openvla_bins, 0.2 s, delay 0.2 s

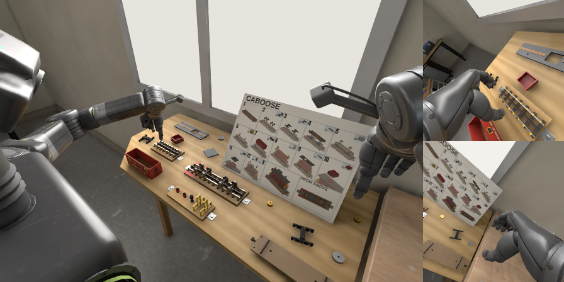R 274 68 394, 3 82 57, 64 -45 62, 62, tips 15 9 124, 21 85 126, 4 86 125, -12 86 122, -28 88 109. L -230 -34 942, 2 83 55, 50 47 -73, 62, tips 15 -9 124, 24 -85 125, 6 -86 125, -10 -41 66, -21 -40 60. Base. Camera 586, -3 -82 -56

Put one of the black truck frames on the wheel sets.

128 128 128 128 128 128 164 128 128 128 128 128 128 128 128 128 128 128 128 128 128 128 104 121 150 127 95 105 163 128 128 128 128 128 128 128 128 128 128 128 128 128 128 128 128 128 128
